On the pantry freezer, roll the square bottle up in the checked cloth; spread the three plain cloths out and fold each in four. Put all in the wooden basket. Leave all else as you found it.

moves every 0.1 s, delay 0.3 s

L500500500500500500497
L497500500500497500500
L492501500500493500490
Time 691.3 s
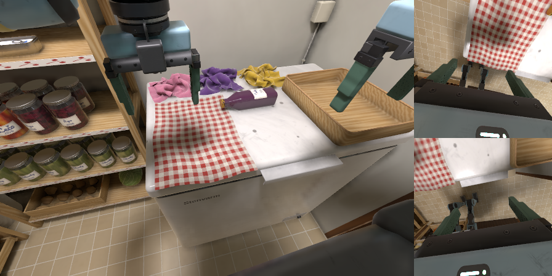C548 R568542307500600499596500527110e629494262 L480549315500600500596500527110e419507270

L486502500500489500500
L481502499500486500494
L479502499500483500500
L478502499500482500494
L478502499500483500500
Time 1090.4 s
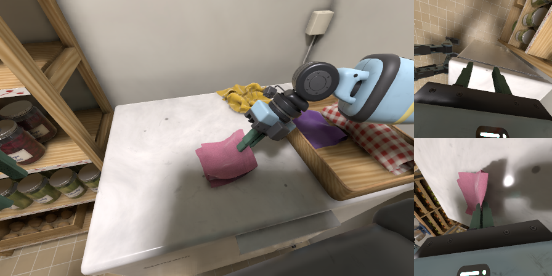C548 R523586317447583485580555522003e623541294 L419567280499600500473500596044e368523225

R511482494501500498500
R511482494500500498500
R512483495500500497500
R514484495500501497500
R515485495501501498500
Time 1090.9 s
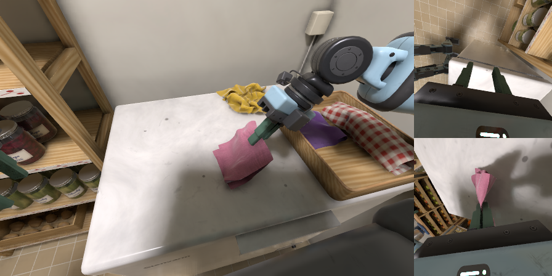C548 R528577315450585487582552523003e626537290 L419567280499600500473500596044e368523225

R515486494501500498500
R516487494500500497500
R517489495500500497500
R519492495500500497500
R521495494501501497500
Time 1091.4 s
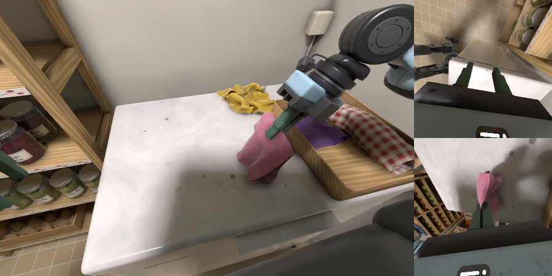C548 R536567311454588488585547523003e630535286 L419567280499600500473500596044e368523225

R521499495
R521501495500500498500
R522501496500500498500
R522501496500500498500
R522502496500500498500
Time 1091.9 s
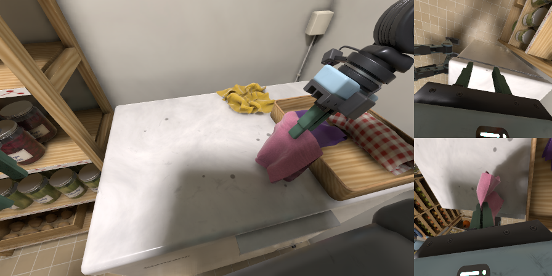C548 R547565309458590490587543522003e636535279 L419567280499600500473500596044e368523225

R522502497501500498500
R522502499501501497500
R522502501
R522503502500500498500
R521504503500500498500
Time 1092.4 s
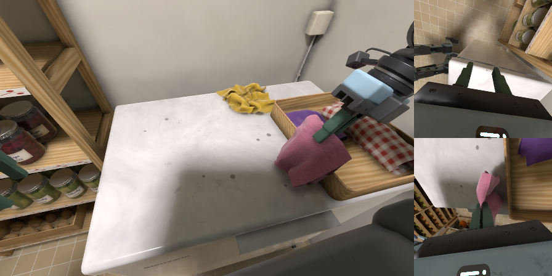C548 R560565307461592491589540522003e641537270 L419567280499600500473500596044e368523225

R521505504501500498500
R521507505501500498500
R520509505500500497500
R520510504
R520510504501500498500
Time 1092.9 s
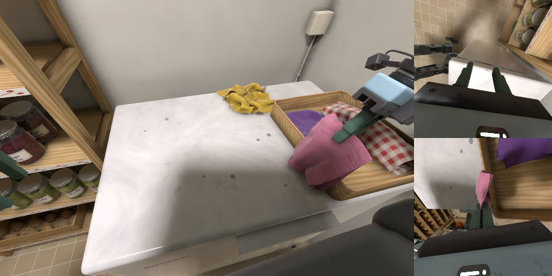C548 R570567308464593491590537522003e644538262 L419567280499600500473500596044e368523225

R519510505501500498500
R519509505500500498500
R519510505500500498500e503504493
R519510505501501498500e503505492
R519510505e503503493
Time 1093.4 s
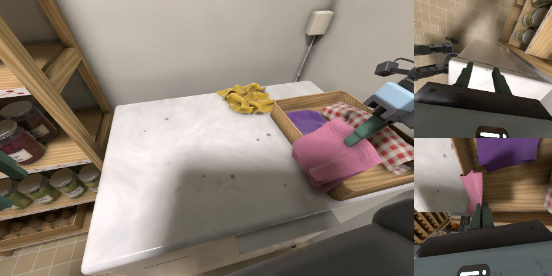C548 R582573312468594492592533522003e646539257 L419567280499600500473500596044e368523225

R517509504500500498500e503501494
R515509504e502501495
R512508503e502501496
R508505502501500499500e502501497
R504502501e501501499
